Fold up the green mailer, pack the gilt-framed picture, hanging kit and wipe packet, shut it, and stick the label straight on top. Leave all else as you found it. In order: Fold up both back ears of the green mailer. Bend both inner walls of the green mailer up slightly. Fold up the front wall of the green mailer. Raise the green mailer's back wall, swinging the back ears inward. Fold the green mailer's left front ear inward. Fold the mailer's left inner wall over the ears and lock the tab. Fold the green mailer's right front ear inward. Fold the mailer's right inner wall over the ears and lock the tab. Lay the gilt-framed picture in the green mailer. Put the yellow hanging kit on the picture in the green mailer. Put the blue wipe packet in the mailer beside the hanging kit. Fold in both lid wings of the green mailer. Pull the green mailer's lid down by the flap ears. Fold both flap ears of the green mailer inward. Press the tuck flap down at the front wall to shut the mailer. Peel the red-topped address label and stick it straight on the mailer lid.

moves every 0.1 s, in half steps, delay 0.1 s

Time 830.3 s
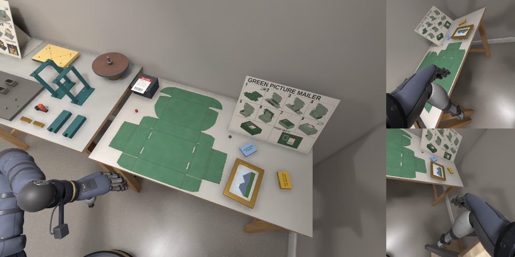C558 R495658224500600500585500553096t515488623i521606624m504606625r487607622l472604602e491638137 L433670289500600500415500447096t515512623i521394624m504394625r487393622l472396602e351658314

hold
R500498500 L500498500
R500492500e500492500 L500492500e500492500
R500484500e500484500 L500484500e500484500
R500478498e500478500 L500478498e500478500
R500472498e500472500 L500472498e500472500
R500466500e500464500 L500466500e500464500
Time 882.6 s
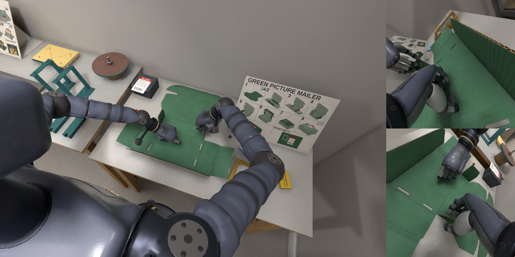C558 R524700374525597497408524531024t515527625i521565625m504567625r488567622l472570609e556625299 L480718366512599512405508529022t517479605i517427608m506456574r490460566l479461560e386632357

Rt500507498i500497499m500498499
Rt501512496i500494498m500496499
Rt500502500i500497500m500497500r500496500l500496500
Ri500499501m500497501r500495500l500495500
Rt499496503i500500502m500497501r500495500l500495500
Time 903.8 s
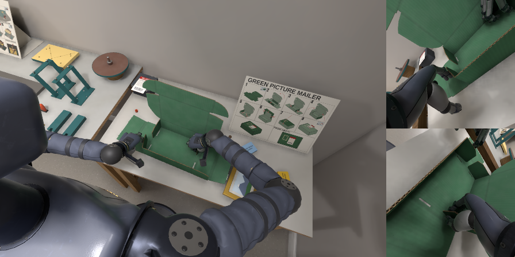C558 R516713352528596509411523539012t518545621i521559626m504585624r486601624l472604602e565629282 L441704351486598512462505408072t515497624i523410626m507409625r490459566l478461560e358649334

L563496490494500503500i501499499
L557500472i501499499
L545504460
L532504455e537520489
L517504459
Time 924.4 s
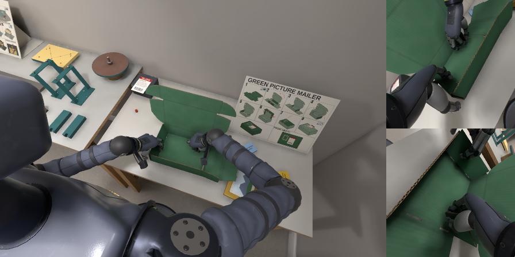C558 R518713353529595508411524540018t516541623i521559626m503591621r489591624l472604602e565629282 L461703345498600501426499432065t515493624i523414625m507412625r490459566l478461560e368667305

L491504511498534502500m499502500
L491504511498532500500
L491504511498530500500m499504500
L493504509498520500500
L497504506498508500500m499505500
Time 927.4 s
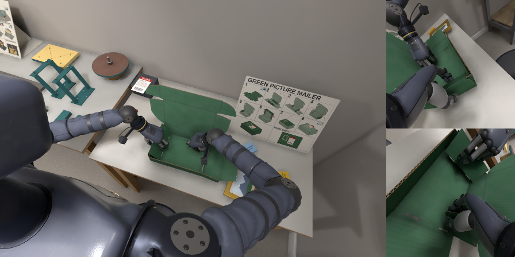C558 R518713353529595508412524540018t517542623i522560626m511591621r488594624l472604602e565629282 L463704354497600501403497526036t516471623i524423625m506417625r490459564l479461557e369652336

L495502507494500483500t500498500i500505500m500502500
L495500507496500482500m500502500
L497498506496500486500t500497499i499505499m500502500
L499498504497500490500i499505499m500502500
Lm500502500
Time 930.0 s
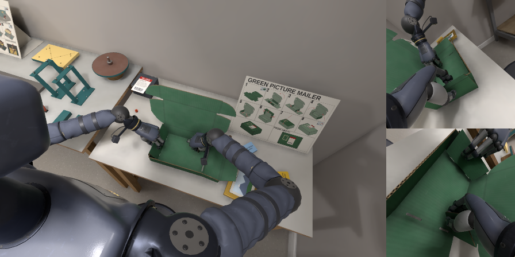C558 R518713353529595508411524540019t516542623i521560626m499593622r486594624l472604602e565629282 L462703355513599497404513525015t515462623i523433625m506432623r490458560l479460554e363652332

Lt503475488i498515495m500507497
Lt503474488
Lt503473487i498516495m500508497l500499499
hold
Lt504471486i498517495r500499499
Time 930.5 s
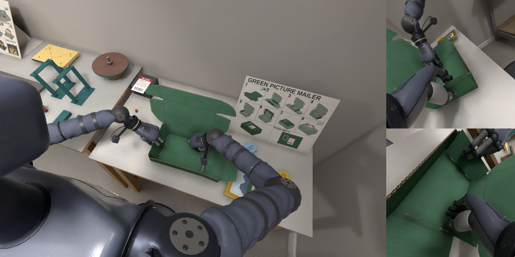C558 R518713353529595508411524540019t516542623i521560626m499593622r486594624l472604602e565629282 L462703355513599497404513525014t515462623i523433625m506433623r490458559l479459553e363652332

hold
Lt504470484i498518494m499509496
Lt503479491i499512496m499506498
L508504503501500508500t501495498i500503499m500501499
L510504503504500516500t500501500i500499500m501499500
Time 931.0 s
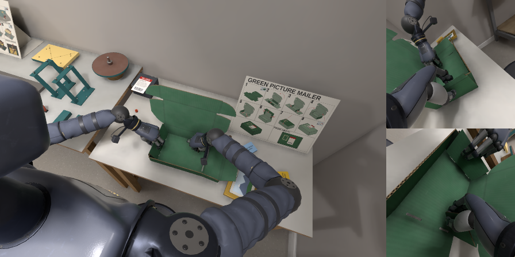C558 R518713353529595508411524540019t516542623i521560626m499593622r486594624l472604602e565629282 L462703355512599497404513525014t515462623i524433625m506433623r490458558l479459553e363652332

L510506501504500518500t500502500i500497500m501497500
L504508499504500518500t500502500i499496500m500496501
L493506495504500514500t500505500i499495500m500494501r500501501l500500501
L485502492501498510500t500520500i500487499m500484501r500500502l500502503
L485502494501496506500t500526500i500480499m500475501r500500502
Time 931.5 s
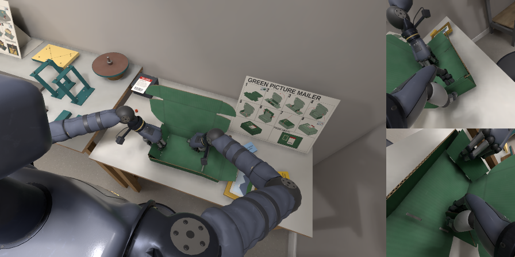C558 R518713353529595508411524540019t516542622i521560626m499593622r486594624l472604602e565629282 L462703353499600501403498525029t515469624i523426626m507426624r490458559l478459553e366651335

L490502499500490502500t500519501i500482499m499476500r500500502l500500502
L494502503500480500500i500488499m499491500r500500502l500500502
L496504501500470500500t500502500i500496499m500505500
L498504498500468500500i500501500m500510501r500500502l500500502
L498504498500468500500i500505501m500511501
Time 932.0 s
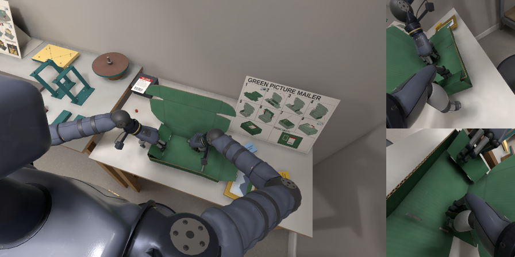C558 R518713353529595508411524540019t516542622i521560626m499593622r486595624l472604602e565629282 L459703351497600501400497508073t515492625i524405624m506404625r490458562l478460557e362652332

L498504498502466500500i500509501m500511500r500500502l501500502
L496504497502466502500m500510500
L496504497500468502500m500510499r500501502
L496506497500468502500i500502500m499509499
L497506494500466500500r500502502
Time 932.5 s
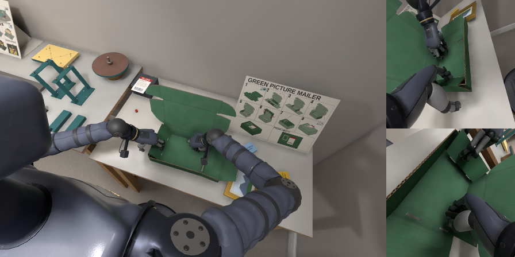C558 R518713353529595508411524540019t516542622i521560626m499593622r486595624l472604602e565629282 L459703349497600501402498479065t515492624i523414625m507411625r490458565l479460559e360656324

L497508494500466500500m499508499r500502502
L497508494500466502500m499508499e508520467
L499508494500466502500m498509499r499501500
L501508492498466502500
L503506490498466502500
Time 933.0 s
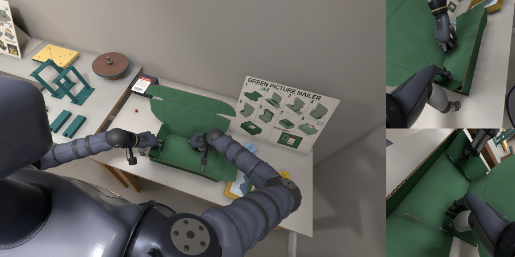C558 R518713353529595508411524540019t516542622i521560626m499593622r486595624l472604602e565629282 L459703347498600502413499450064t515492624i523415625m507411625r490461567l479460559e362662315

L502506488500466502500
L503506490500470502500m499510499r500500499
L499506496498482502500
Lr501499499
hold
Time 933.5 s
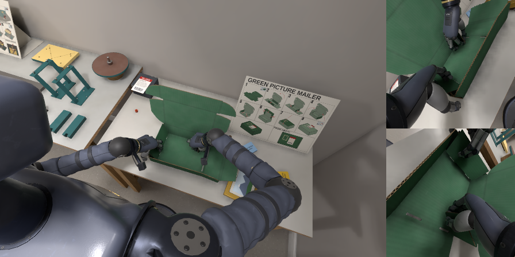C558 R518713353529595508411524540019t516542622i521560626m499593622r486595624l472604602e565629282 L461703343498600501427499432064t515492624i523415625m507412625r490461567l479460559e367667305

hold
L504506499499486506500
L509506495499472510500
L514506496499464508500m498508500
L514506500499464506500
L511506507499466504500
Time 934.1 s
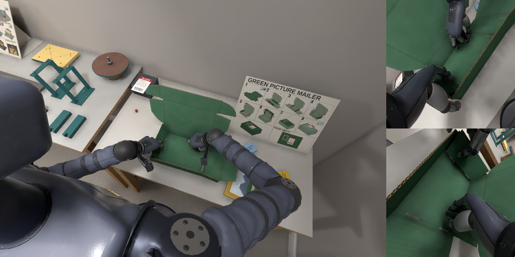C558 R518713353529595508411524540019t516542622i521560626m499593622r486595624l472604602e565629282 L463703342494600501439497421062t515492624i523415625m506415625r490460566l479460559e374670301

L510506511499470504500m498504500
L506506517498480502500m499502500
L503504522500490502500m499500500
L499504522500494502500m499496500
L499504520m498494500
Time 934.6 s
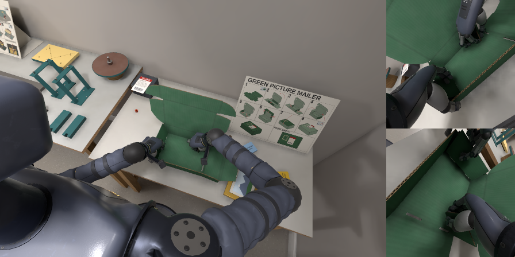C558 R518713353529595508411524540019t516542622i521560626m499594622r486595624l472604602e565629282 L465703344493600499457496410059t515492624i523415625m506421625r490460566l479460559e383672297

Lm498492501
L499504510t500498500m498493501
Lm499493501
Lm499493501
L499504508500500500500t501497501
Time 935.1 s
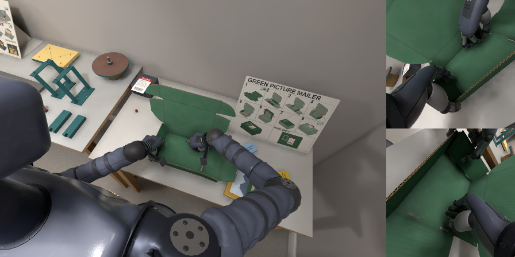C558 R517713353529595508411524540020t516543622i521560626m499595622r486596624l472604602e565629282 L465703345493600499459497409065t515494624i523415625m506414625r490460566l479460559e384672297

L497502510504506487500t501496500m499495500
L495498511509510475500
L491496511506506467500i500503500m500501500
L491500511500500468500t500488500i500507500m500507499r500500498l500500499
L495506511491498491500t500481499i500510500m500512499r500500497l500500497e485496508
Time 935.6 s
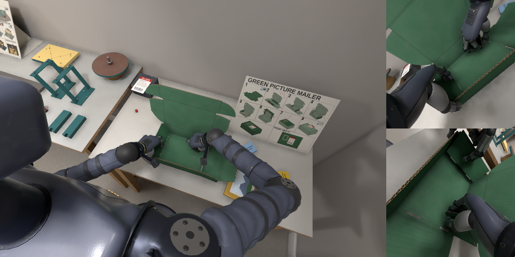C558 R517713353529595508411524540020t516543622i521560626m499595622r486596624l472604602e565629282 L465702346509600504455507411066t516493624i523415625m506409625r490460566l479460559e375671295

L501510510484498518500t499484499i500506500m500510499e530502530
L508512513484496532500t499488499i500505500m499509500r500500497l501500498e559506537
L508514513485496538500t499493499r500500497l501499498e567504537
L506514511485494538500t499495499i500501500m499503500r500500497l501499498e562498554
Rm509503503 L504516512485494536500t499496500i500499500m499501500r499499497l500500498e554492557
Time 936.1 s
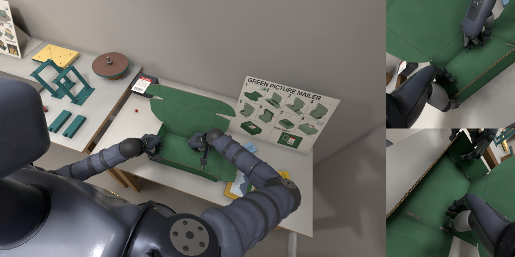C558 R517713353529595508411524540020t516543622i521560626m499595622r486596624l472604602e565629282 L464703346497600494458493409049t516486624i523426625m507419625r491460561l479460556e382671300

Rm509501504 L501516510489496524500t499497500i500498500r499499499l500500498
Rm509499504 Lt499498500i500498500m500499500r499498501l499500500
Rm509498504 Lr500499503l500500502
Lt499498500i500498500r500499504
L501512506494502503500m499498501l501501502
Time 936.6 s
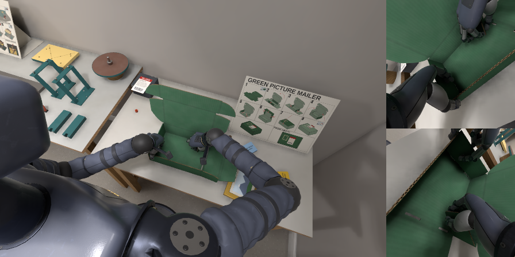C558 R517713354529595508411523540019t517543622i522560626m502593622r487601624l472604602e564629282 L464703347482598489464482409051t517488625i524424625m507420624r490460558l478460554e389670308

L501512506r499499504l501501502
hold
Lt499498500
Lr500500503l500500501
L503512506497500504500
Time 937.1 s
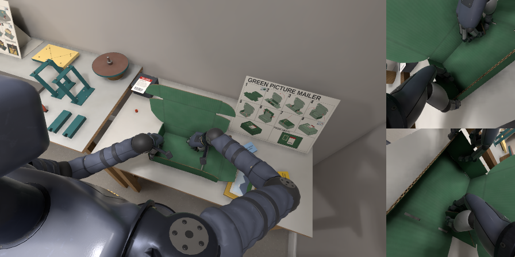C558 R517713354529595508411523540018t517543622i522560626m504591623r487602623l472604602e564629283 L464704347481597488464482409053t516488625i524422625m507419625r490460562l479461557e389670308

L503518506501498508500
L501520504504498512500
L501522504502498512500
L503524504499500510500l500500501
L503528504497500508500t499498500
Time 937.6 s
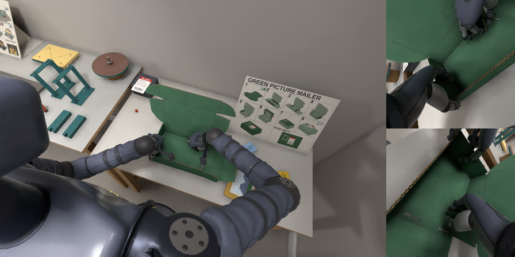C558 R517713354529595508411523540018t517543622i522560626m504591623r487602623l472604602e564629283 L464705347477597491467483407054t516490625i524422625m507420625r491460563l479461558e391670308

L500532502495500509500
hold
hold
hold
hold
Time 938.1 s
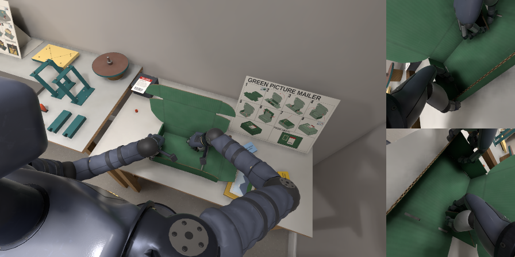C558 R517713354529595509412523540018t517543622i522560626m504591623r487602623l472604602e564629283 L464705347474596493469484406055t515491625i524422625m508421625r491460563l479461559e392670308

L498532502
L500536502493504505500
L500538502
L498540500
hold
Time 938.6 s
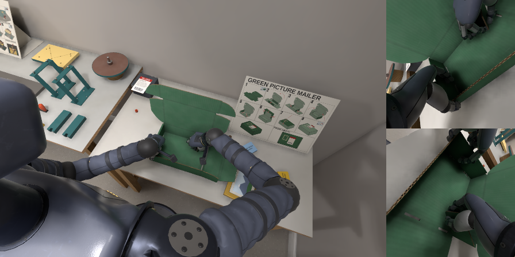C558 R517713354529595509412523541018t517543622i522560626m504591623r487602623l472604602e564629283 L464706348474596494468486406055t514492625i524422625m508422625r491461563l479461559e392670308

hold
hold
hold
L498528500489504506500
L498518500489506506500
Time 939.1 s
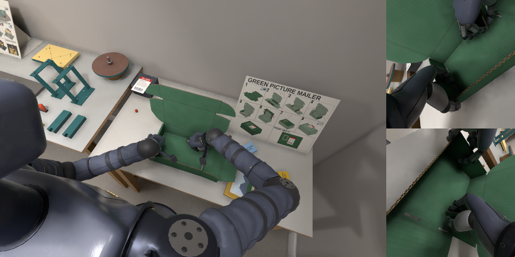C558 R517713354529595509412523541018t517543622i522560626m504591623r487602623l472604602e564629283 L464706348474596494468486406055t514492625i524422625m508421625r491461563l479461559e392670308

L500508500489506506500
L502500502491506505500
L504496501495506511500
L506494503500506514500
L507496505500502516500
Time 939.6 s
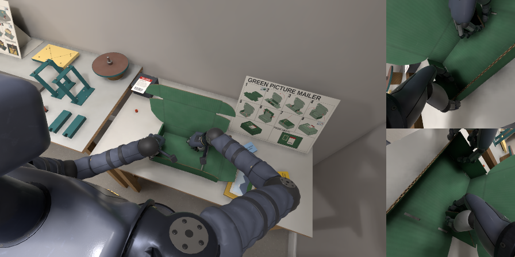C558 R517713354529595508411523540018t517543622i522560626m504591623r487602623l472604602e565629282 L464705347469595492465481408054t515489625i524422625m508417625r491460564l479461559e393670309

L504502503500500518500
L503510504502498514500
L501516504
L499520504498498502500
L497524504
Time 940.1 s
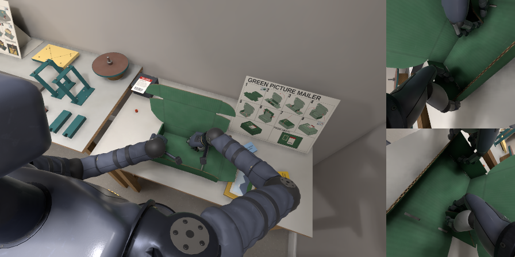C558 R517713354529595508411523540018t517543622i522561626m504591623r487602623l472604602e564629283 L464704347460592495467480408055t514490625i524422625m507418625r491460564l479461559e398669310

L497528504496496503500
L494530503
L494532503
L494530503
L492528503
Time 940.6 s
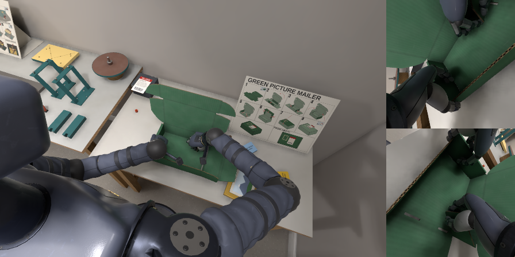C558 R517713354529595508411523540018t517543622i522561626m504591623r487602623l472604602e564629283 L465706347460591495469481407057t514492624i524422625m507419625r491461563l479461559e399669310

hold
hold
R504534487489498493500 L494522503494500501500
R503526492491498495500 L496518503
R503520496494498497500 L499514504496500499500
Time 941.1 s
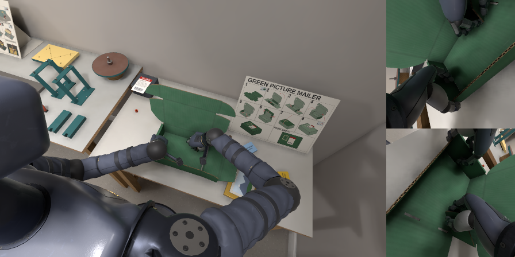C558 R517713354529595509412523541018t518543622i522561626m505591623r487602623l473604602e564629283 L465706347460591496468482407057t514492624i524422625m507419625r491460564l479461559e399669310

R500516498496498497500 L497510504
R486516502m500511501 L483510508496500501500
R471516506m499516499l497501499 L468510514t501495500e469498508
R455516512m498519498l496502499 L452510518
R446516515496500497500i500493498m498519498l496503498 L444510521
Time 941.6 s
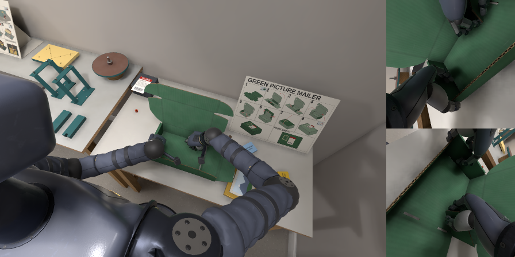C558 R514713355528596509411522541018t518544622i522562627m505592623r487602623l473604603e564630283 L461706349460591496468482407057t514491624i524422625m507418625r490460564l479461559e396670311

R444516516m500519498l496504498 L442510522
R444516516m502516498l497504497 L442510522
R444516516496500497500e463514539 L442510520496500501500
R444516516496502497500e463512539 L444510519
R449516513 L450510519
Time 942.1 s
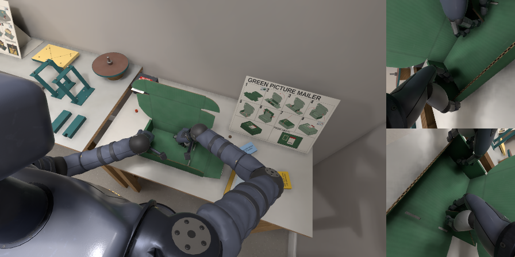C558 R500713360528595509412522541022t518545622i522562626m504601621r487602623l471605602e557633291 L447706354459591496467482407056t514491624i524422625m507417625r490460564l479461559e383669311

R457516510 L458510516
R474516505 L475510509
R488516500 L488510504498500500500
hold
hold
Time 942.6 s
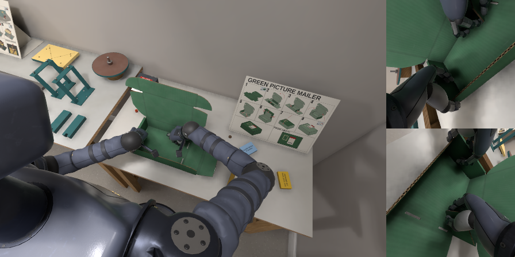C558 R494713362528595509412522542023t518545622i522562626m504603621r487602623l471605602e552634295 L441706356459591497467482407056t514491624i524422625m506418625r490460564l479461559e376667312

R498512500t500512495i500495499m501497504l500499500 L498508502
R498510502498500498500t500504498i500498499m500499501 L498506502t501498500i500498500m500499500r500500501
R501508504t500499500i500501500m500501500l500501499 L496502501494506499500t501500500i500494500m500497500
R503504504500500498500t500498500i500502500m499504499l499504498 L496498499492512497500t501502500i500492500m500496500r500500502l500500501
R502480500t499497500i500504500m500505499l499504498 L498488498491514491500
R499454494t499496500i500505500m500506499 L499476494492516483500m500498500
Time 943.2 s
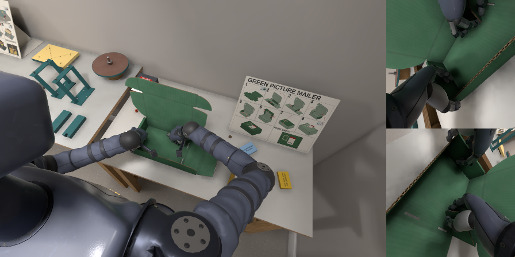C558 R494712362528596509412521542027t519542622i522564626m504604621r487602623l472604603e553634294 L440705356460592496462479410062t515492624i524416625m507414625r490460566l479461559e373667312

R497434490t498475502i500518499m500505502r500502499 L501464494495514474500e456486502
R498430484t498466502i500525499m500502503r500503499l500499500 L503458494496512468500
R502434484t498470501i499520499m500499503r500503499 L505456495500506466500
R504442481498502502500t499483500m500497502 L508458497504502467500
R508458481501506504500t499493500m500498502r500502499l501498501 L510468501503512473500
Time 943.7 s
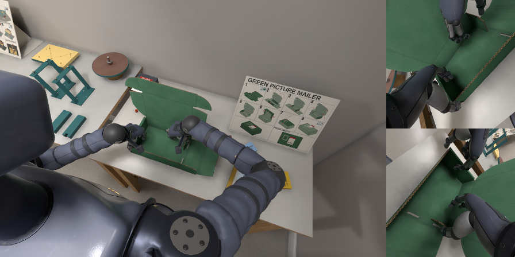C558 R494695359528595509412522542076t516508624i521590625m504608624r487605622l472604602e559627293 L442695355485599496449489415064t515493624i524414625m507413625r490460566l478461560e362664310

R510472483503510506500t499497500 L515478506502526482500
R508488487503512508500 L515490510501534490500
R509496491503512508500t500499500m500498500 L516496512499536494500
R509500491503510508500m500496500 L516498512500536498500
R507500491503510508500m500495500 L515498510500538498500
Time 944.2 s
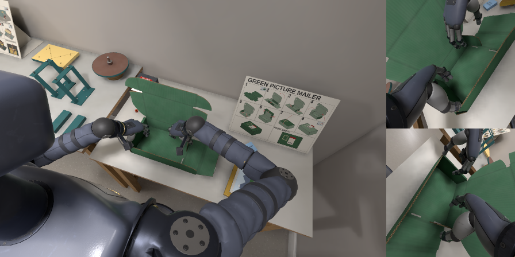C558 R496690355524597509415516550080t515503624i521591625m504606625r487607622l473602603e563626287 L446691356496600499430497429064t515493624i524414625m507413625r490460566l478461560e356660314

R509500489503512508500m500494500 L515498508500538498500
R509500489503512508500m500494500l500500501 L513498510500536498500
R509500489503510508500m499494500r501498500l500498501 L513498510498536498500
R507500491503510508500m499494500r501496500l500497502 L515498510498538498500
R507500491503512508500m500494500r500495500l499497502 L515498510500538498500
